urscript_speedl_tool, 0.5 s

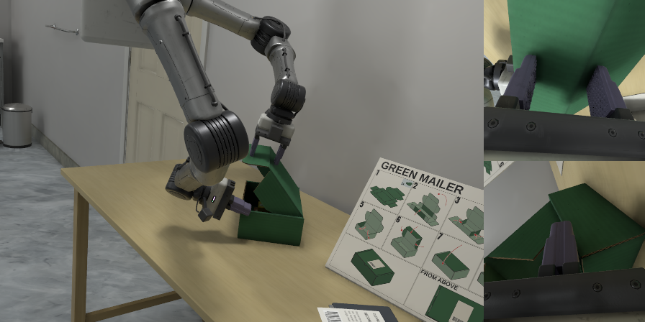R 62 451 1162, 95 30 -3, -30 95 1, 0. L 102 335 1279, -23 97 1, 97 23 -3, 60. Base. Camera 542, 3 27 96, 99 -11 0

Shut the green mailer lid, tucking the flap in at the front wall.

speedl(in_tool([0.000, 0.013, 0.003, 0.00, 0.00, 0.00]), a=5) # right
rq_move(254) # right
speedl(in_tool([0.000, 0.000, 0.000, 0.00, 0.00, 0.00]), a=5) # left
rq_move(94) # left
set_base([0.000, 0.000, 0.000])
